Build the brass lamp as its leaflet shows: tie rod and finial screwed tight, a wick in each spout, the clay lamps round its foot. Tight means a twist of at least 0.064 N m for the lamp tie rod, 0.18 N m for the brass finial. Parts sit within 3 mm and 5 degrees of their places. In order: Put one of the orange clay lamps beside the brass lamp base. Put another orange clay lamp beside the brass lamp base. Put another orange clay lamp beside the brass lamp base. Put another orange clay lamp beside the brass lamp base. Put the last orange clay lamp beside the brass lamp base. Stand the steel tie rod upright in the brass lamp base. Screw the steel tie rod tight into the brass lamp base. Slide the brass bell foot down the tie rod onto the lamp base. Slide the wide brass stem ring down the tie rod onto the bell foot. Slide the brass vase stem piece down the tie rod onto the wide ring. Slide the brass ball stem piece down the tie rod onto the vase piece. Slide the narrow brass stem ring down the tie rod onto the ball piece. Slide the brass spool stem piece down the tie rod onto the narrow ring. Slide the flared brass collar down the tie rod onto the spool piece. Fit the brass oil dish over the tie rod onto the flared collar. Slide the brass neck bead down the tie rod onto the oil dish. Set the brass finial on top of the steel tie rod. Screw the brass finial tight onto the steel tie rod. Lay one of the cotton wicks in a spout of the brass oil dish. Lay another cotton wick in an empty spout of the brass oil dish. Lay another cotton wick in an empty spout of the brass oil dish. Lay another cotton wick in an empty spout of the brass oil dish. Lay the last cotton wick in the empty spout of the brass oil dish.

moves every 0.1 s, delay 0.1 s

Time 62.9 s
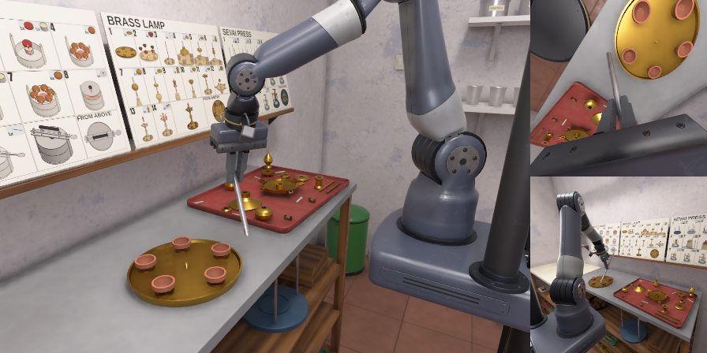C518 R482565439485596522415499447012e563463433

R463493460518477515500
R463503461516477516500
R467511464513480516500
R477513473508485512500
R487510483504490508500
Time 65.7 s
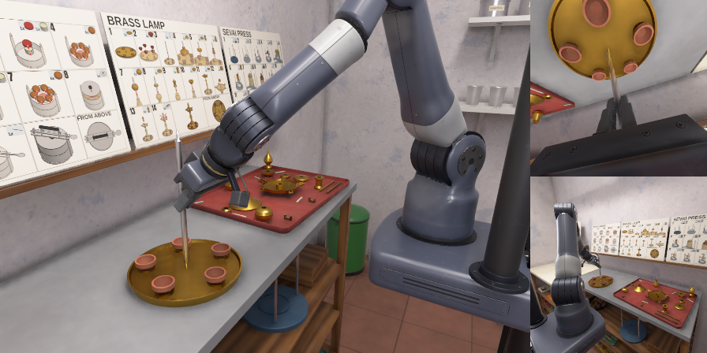C518 R460571416443574535448500415012e552469418

hold
hold
R501500501
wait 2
R501500500
hold
R500500499
R499500500
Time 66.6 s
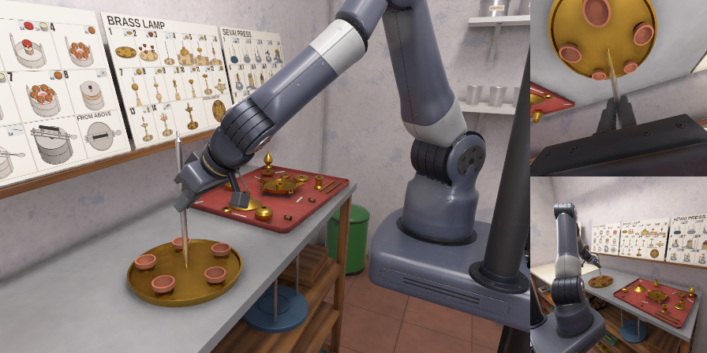C518 R460571416443574535448501415012e552469418

R500500501
R500500502
R500500503
R501500503
hold
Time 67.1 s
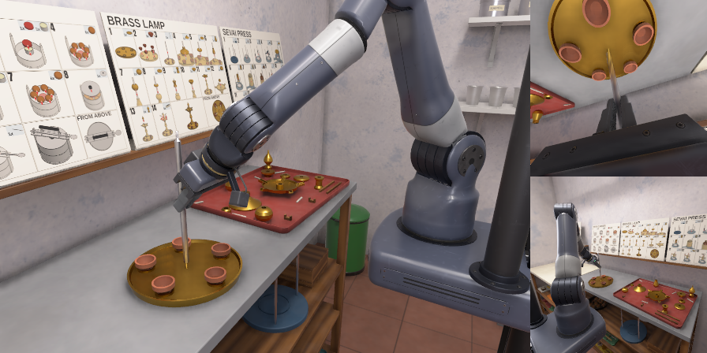C518 R460571416443575535448500415012e552469418

R502499501
hold
R502500500
R502500499
R502500498
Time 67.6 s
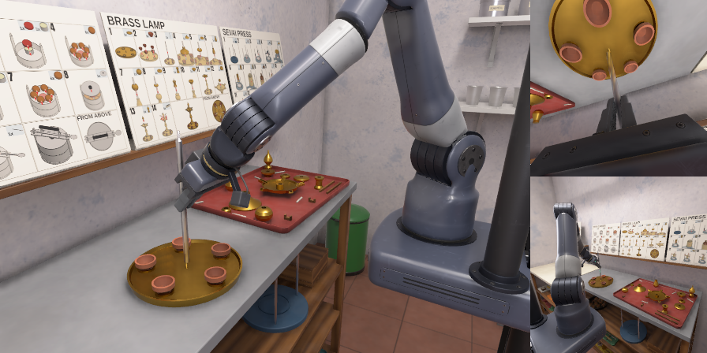C518 R460571416443574535448500415012e552469418

hold
R500500499
hold
R499500499
R498500499
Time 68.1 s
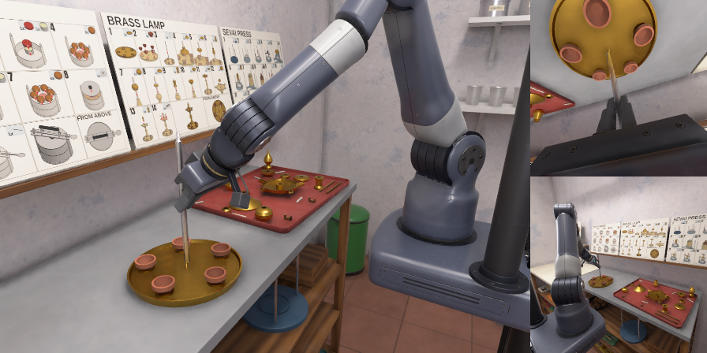C518 R460571416443574536448501415012e552470418

R498500500
hold
R500498502
R500498501
hold
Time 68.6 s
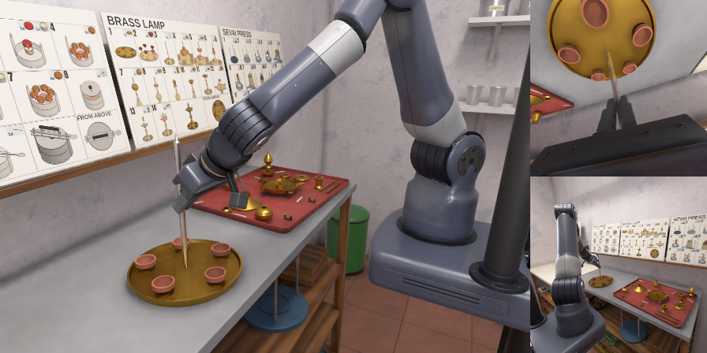C518 R459571416443575535448500415012e551470418

R501500501
R501501501
R501501500500500500500
R501500500500500499500
R501500500
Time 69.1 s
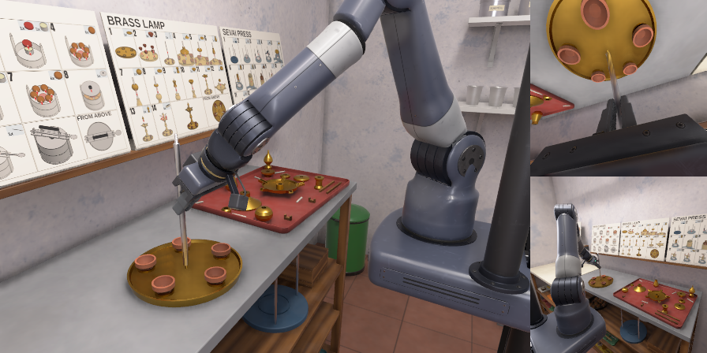C518 R459572415444575535448501415012e551470418

R501501501
hold
R501501501
hold
R501501501
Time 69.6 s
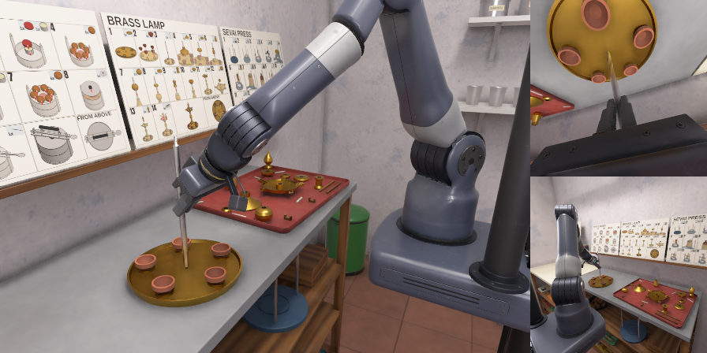C518 R459573416444575535448501414012e550470418

hold
R501500500
R501501500
R501502500500500499500
hold
R501502501
R501501501
R501501501501501500500
R501500501
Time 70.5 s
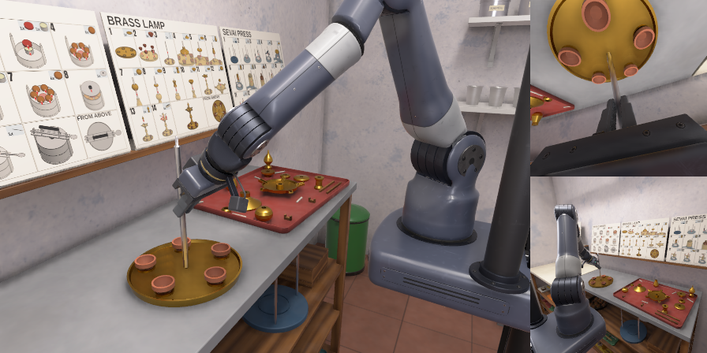C518 R459573416444575535448501415012e550471417

R501499501500500500500
hold
hold
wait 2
R501499500500500500514
R501499500500500501500
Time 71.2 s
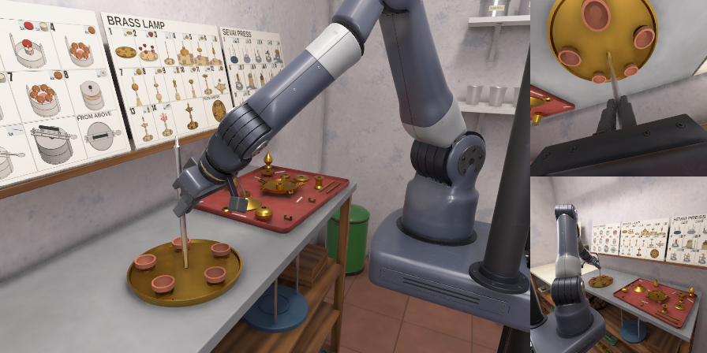C518 R459573416444575535448501415012e550471417

R500499500499499501520
R500498501
R501497501
R501495500
R501493500
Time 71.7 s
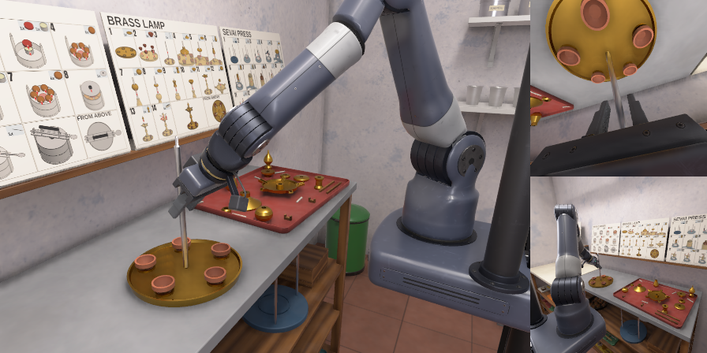C518 R459573416443575534448500414034e551470418

R501491501
R501489501
R501488501500500499500
R502487501499500498500
R502485500497500496500
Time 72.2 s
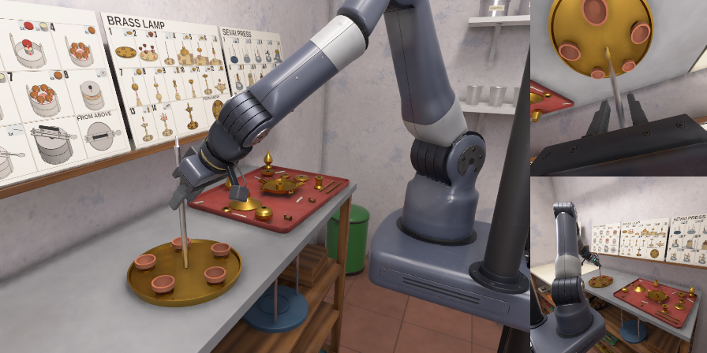C518 R459568416443575534448500414034e553468419

R502484500496500494500
R502484501496497492500
R502484501495493491500
R502484501495486489500
R501484500495479488500
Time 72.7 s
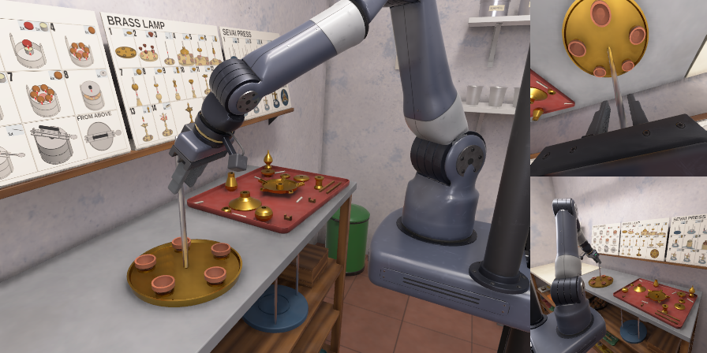C518 R460560415452583526453500412034e558466423

R501484500496471487500
R502485500498465486500
R501486500500461486500
R501488500501458486500
R502490501503457487500
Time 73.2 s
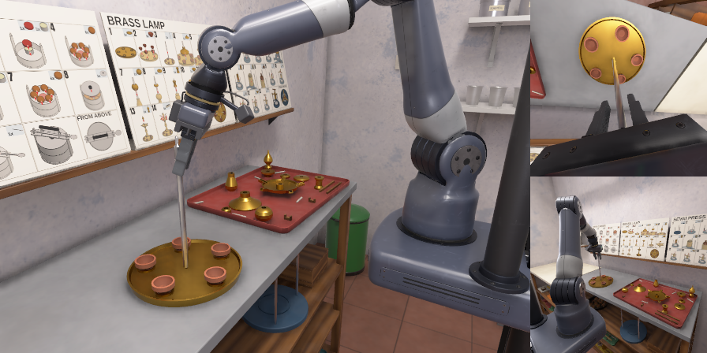C518 R460551415468595498507501400034e557465429

R502490501506456488500
R501493501507459490500
R501495500507461492500
R501497501507466494500
R502498501506472496500
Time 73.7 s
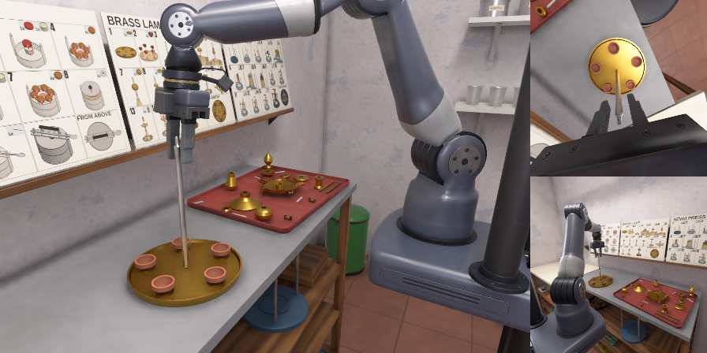C518 R460547415494600493576500435034e547471429

R501499501505480498500
R501500500503488499500
R501499500502494499500
hold
hold
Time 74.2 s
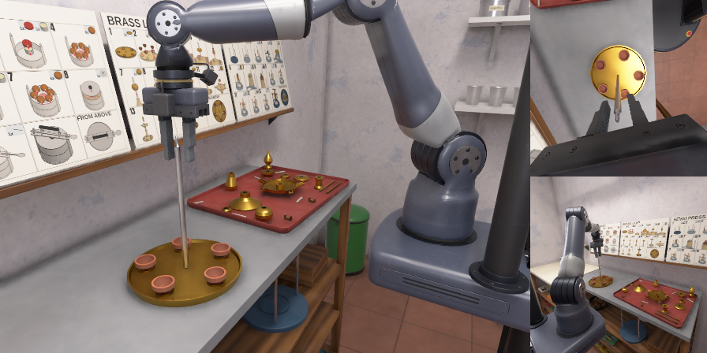C518 R460547415500600500593500464034e543473427

hold
hold
hold
R502499501
R502499502
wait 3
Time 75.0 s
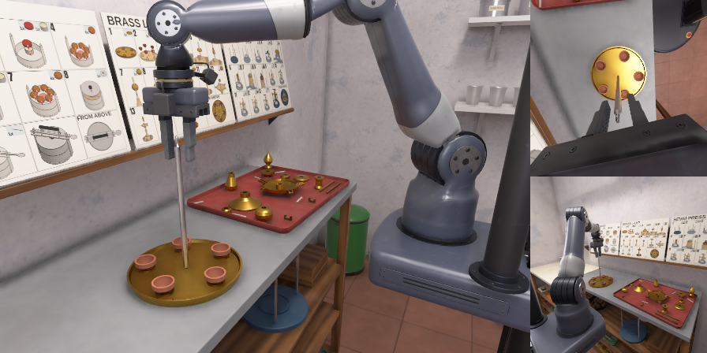C518 R461547416500600500593500464034e544473428

R500500499500499501486
R499500498500499501466
hold
R500499500
hold
R501499500499504500500
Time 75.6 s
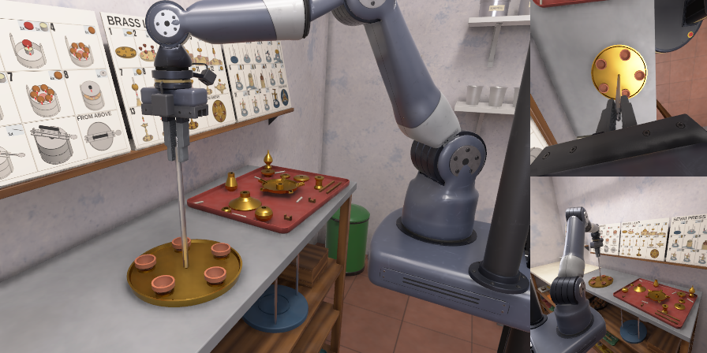C518 R460547415500600500593500464012e543473427

R501499500499525500500
R501499500500547500500
R502499500500556500500
R502499501500558500500
R501499500499558500500
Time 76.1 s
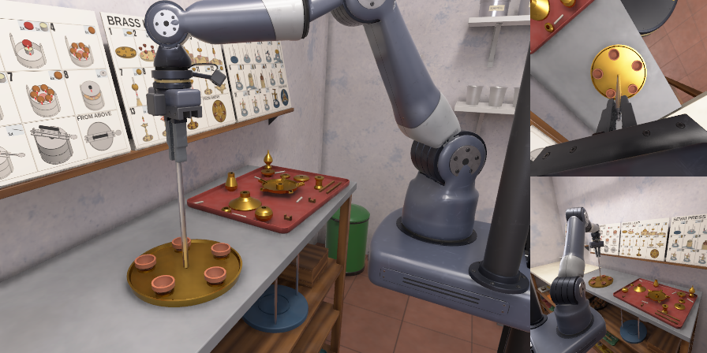C518 R460547415500600500558500418012e543474427

R501499500499558500500
R501499500499558500500
R502499500499558500500
R502499500499558500500
R501499500499558500500
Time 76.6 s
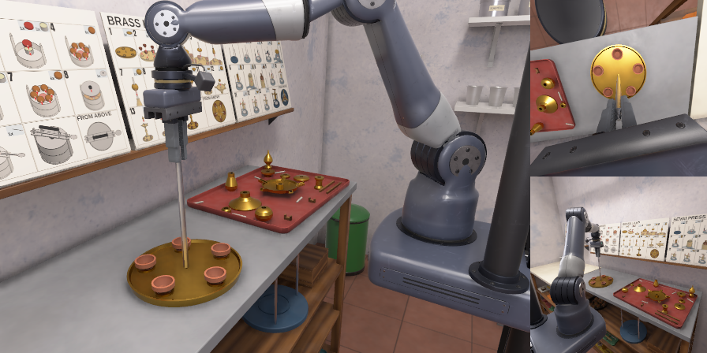C518 R460547415500600500444500417012e543474427

R501499500499559500500
R501499500498559501500
R502499500498558501500
R501499500499560500500
R501499500499558500500
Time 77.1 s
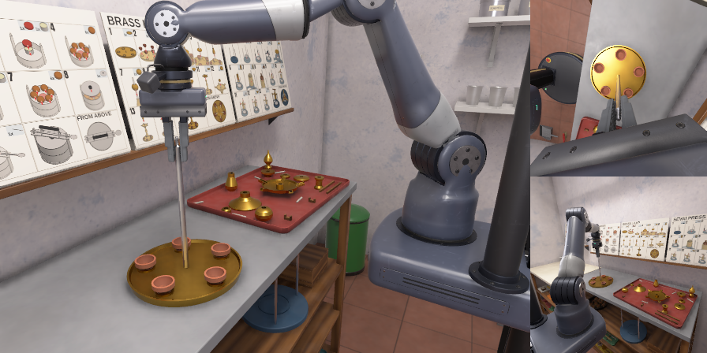C518 R460547415500600500400500503012e543474427

R502499500499558501500
R501499500499558501500
R501499500499554500500
R502499500500534500500
R502499500500512500500
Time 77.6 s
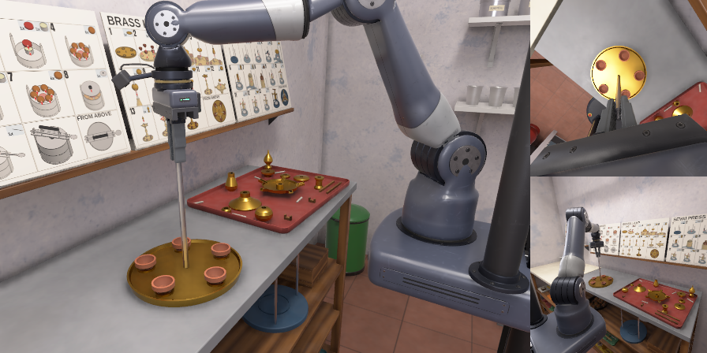C518 R460547415500600500461500592012e543474427

R501499501500502500500
hold
R502499500500500500514
R502499500500500500508
hold
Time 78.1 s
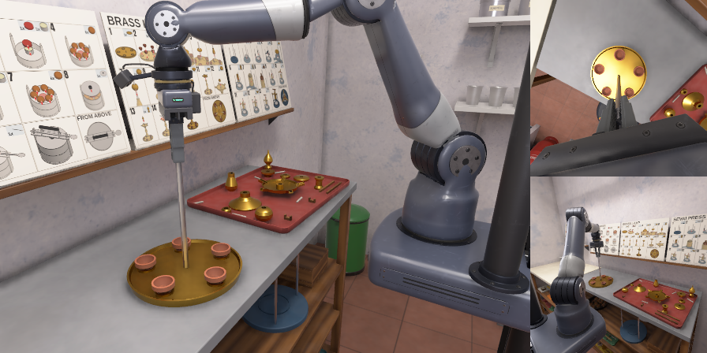C518 R460547415500600500465500594015e543474427

hold
R501499501500496500500
R501499501500475501500
R501499501500452501500
R501499500500443500500
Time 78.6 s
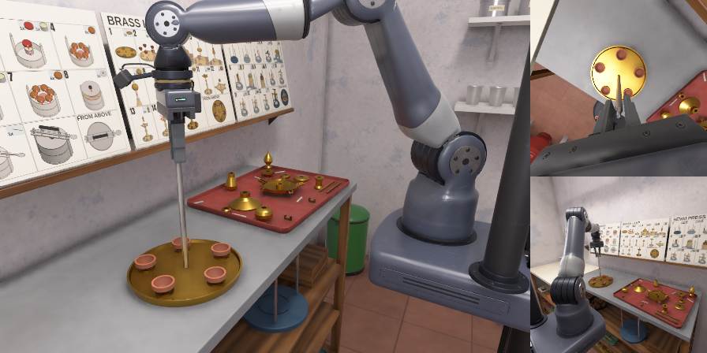C518 R460547415500600500451500587020e543473427

R501500500501441500500
R501500501501440500500
R501499501500441500500
R501499501500440500500
R501499500500440501500
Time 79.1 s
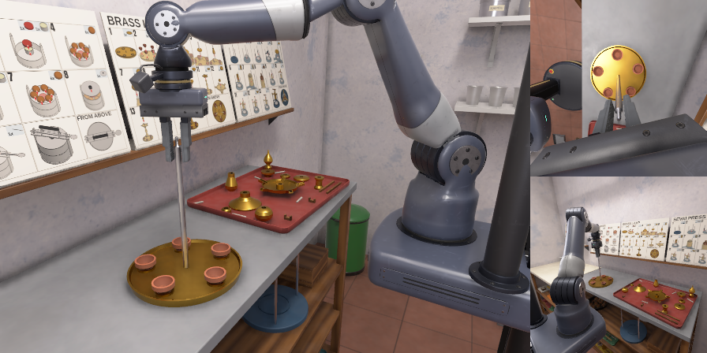C518 R460547415500600500400500496020e543474427

R501499500500441501500
R502499501501441500500
R502499501501441500500
R501499500500441500500
R501499500500441500500
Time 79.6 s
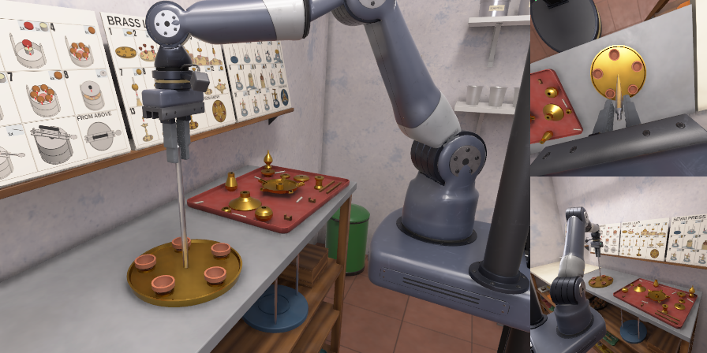C518 R460547415500600500461500408020e543473427

R501500501501440501500
R501499501501440501500
R501499500501441500500
R501499500500440500500
R501499500500441500500
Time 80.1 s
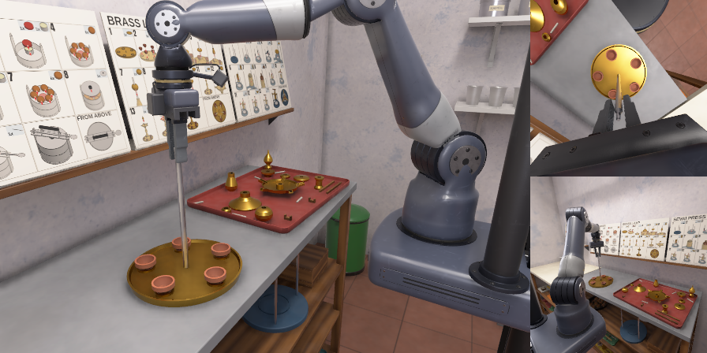C518 R460547415500600500566500425020e543473427

R501499501501441501500
R501500501501441501500
R502499501500441500500
R502499500500441500500
R501499500501442501500
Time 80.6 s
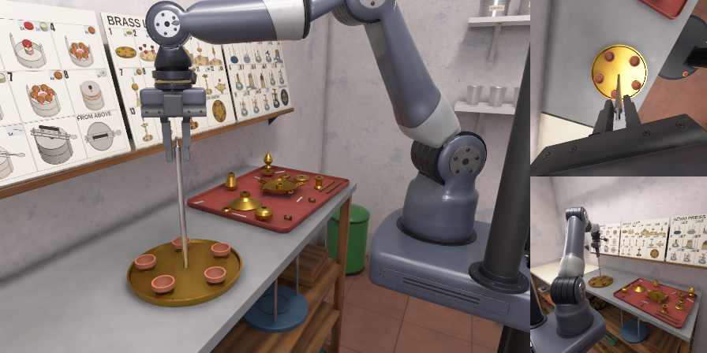C518 R460547415500600499596500527020e543473427

R501499500501441501500
R501499501501440500500
R501499501500445500480
R501499501500465500500
hold
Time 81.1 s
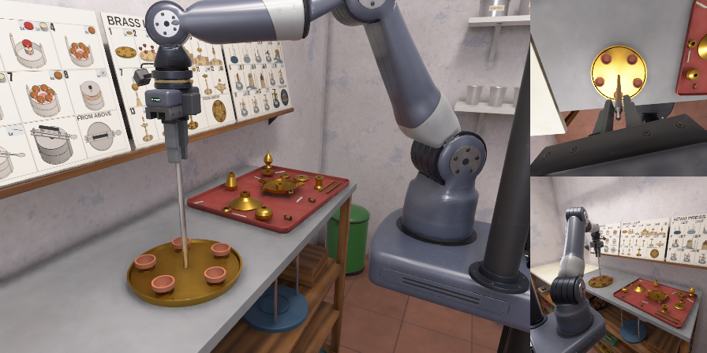C518 R460547415500600500520500598017e543474427

R501499500
R501499500500504501500
R501499500500525500500
R501499500499547500500
R501499500499557500500
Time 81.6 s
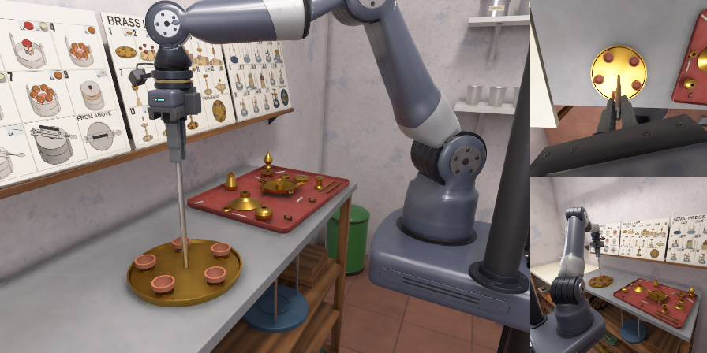C518 R460547415500600500535500594012e543474427

R501499500499559500500
R501499500499559500500
R501499500499559500500
R501499501499560501500
R501499501499559501500
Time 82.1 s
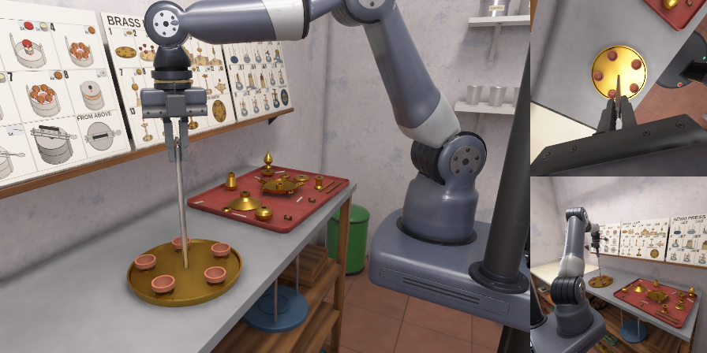C518 R460547415500600501599500511012e543474427

R501499501498560501500
R501499500499559501500
R501499500499560500500
R502499501499560500500
R502499500499559500500
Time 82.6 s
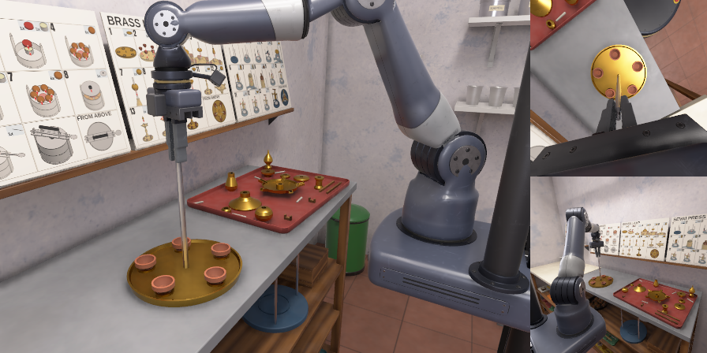C518 R460547415500600500552500415012e543474427

R502499500499560500500
R502499500499559500500
R502499500499560500500
R502499500499559500500
R502499500499559500500
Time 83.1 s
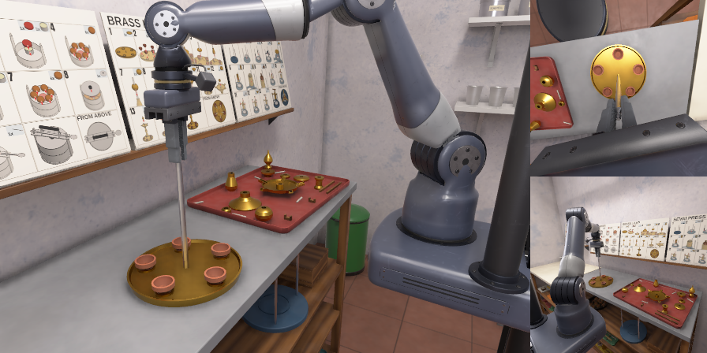C518 R460547415500600500456500410012e543474427

R502499500499560500500
R502499500499559500500
R501499500499559501500
R501499500499559501500
R501499500499559501500
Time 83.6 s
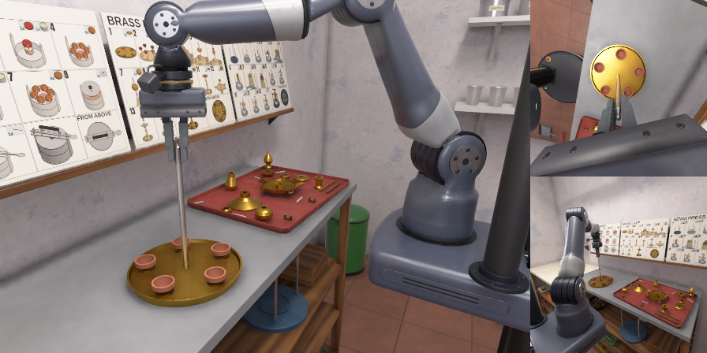C518 R460547415500600500400500502012e543474427

R501499500499559501500
R501499500499560501500
R501499500499556501500
R501499500499535501500
hold
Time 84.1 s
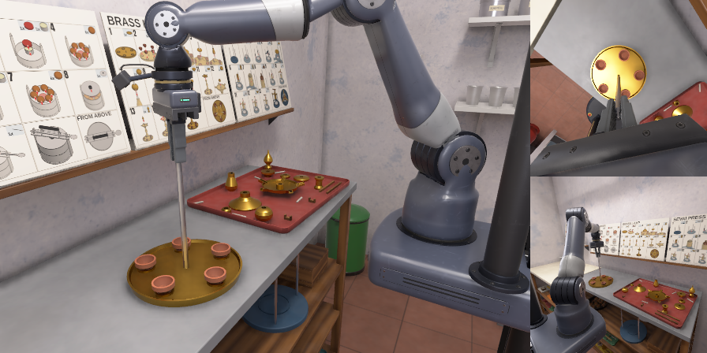C518 R460547415500600500461500592012e543474427

hold
R501499500500500500500
hold
hold
R501499500500500500515
R501499500500500500508
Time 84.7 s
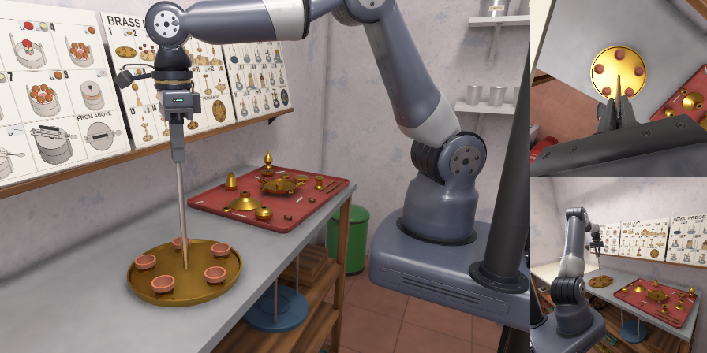C518 R460547415500600500465500594016e543474427

hold
hold
R502499501500496500500
R502499501500475501500
R501500501500453501500
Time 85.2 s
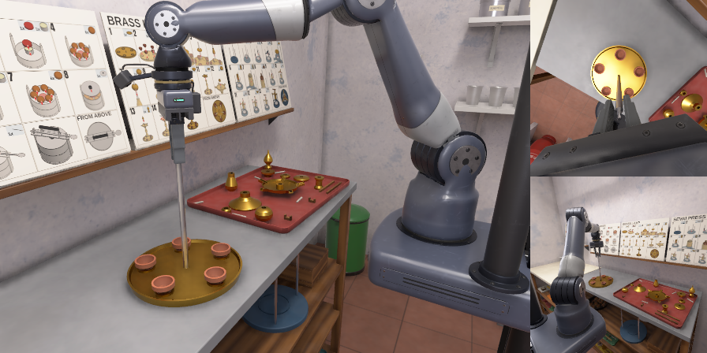C518 R460547415500600500451500587020e543473427

R501500501500443500500
R501499501501440500500
R501499500501440500500
R501499500500440500500
R501499501500440500500
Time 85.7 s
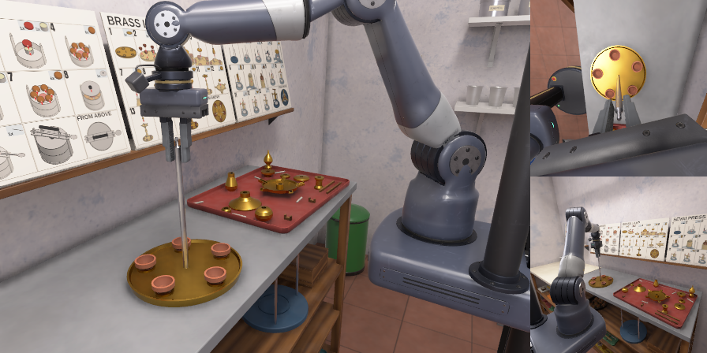C518 R460547415500600500400500506020e543473427

R501499501500441501500
R501499500500440501500
R501499500501441500500
R502499501501441500500
R502500501501440500500
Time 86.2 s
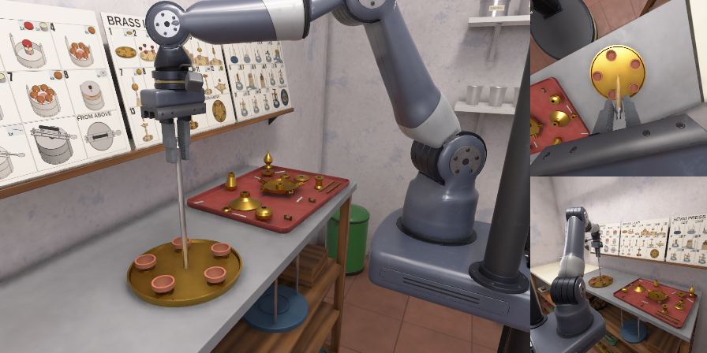C518 R460547415500600500460500408020e543473427

R501499501500440500500
R501499500500440500500
R501499500500441501500
R501499500501440501500
R501499501501440501500
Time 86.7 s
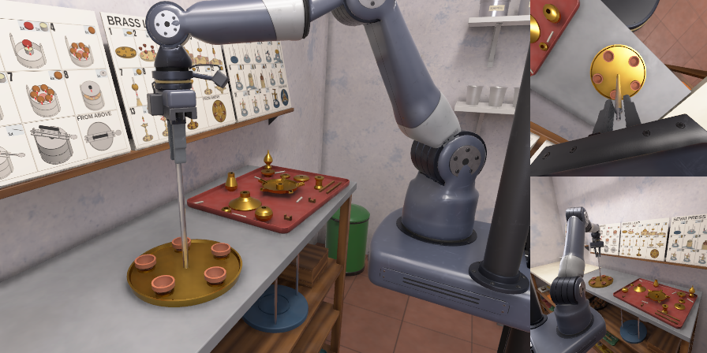C518 R460547415500600499557500418020e543473427

R501500501501441500500
R501500501501442500500
R501499500500441500500
R501499500500440500500
R501499501501441501500
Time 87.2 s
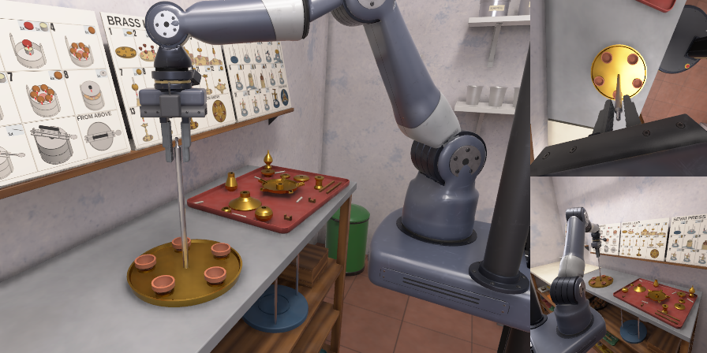C518 R460547415500600499599500516020e543474427

R502499500501441501500
R502499500500441500500
R501499501500441500500
R501499501500445501480
R501499500500467501500
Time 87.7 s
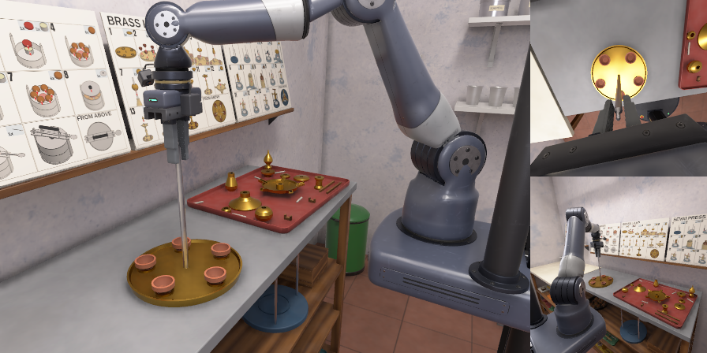C518 R460547415500600499521501598019e543473427

R501499500500487500500
hold
R501500500500504500500
R501500500500525500500
R501500501499548500500
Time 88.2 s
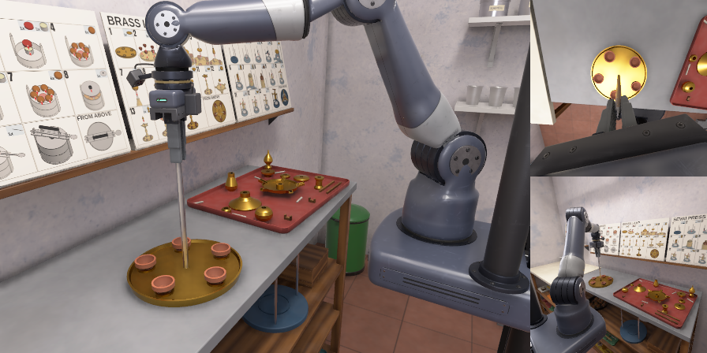C518 R460547415500600500526500597012e543474427

R501500501499557500500
R501500500499559500500
R501500500499559500500
R501500501499560500500
R501500501499560500500
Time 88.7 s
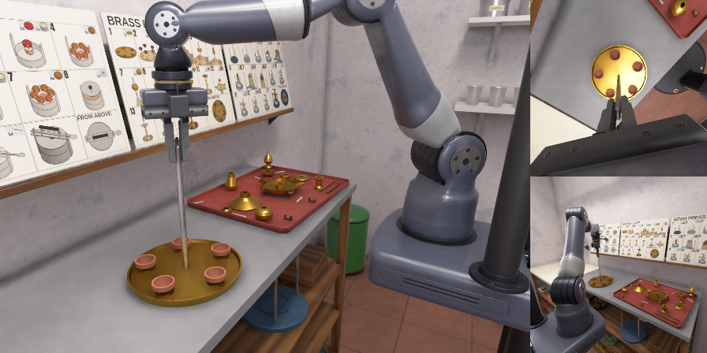C518 R460547415500600501595500532012e543474427

R501500501499559500500
R501500501499559501500
R502500501499559501500
R502500501499560501500
R502500501499560500500
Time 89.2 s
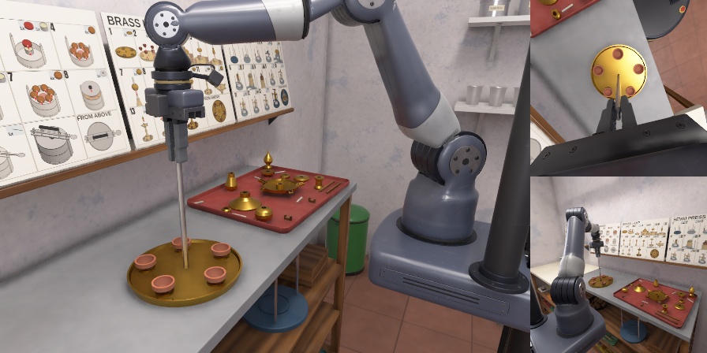C518 R460547415500600500570500428012e543474427

R502500501499559500500
R502500500499559500500
R502500500499560500500
R502500500499560500500
R502500500499558500500
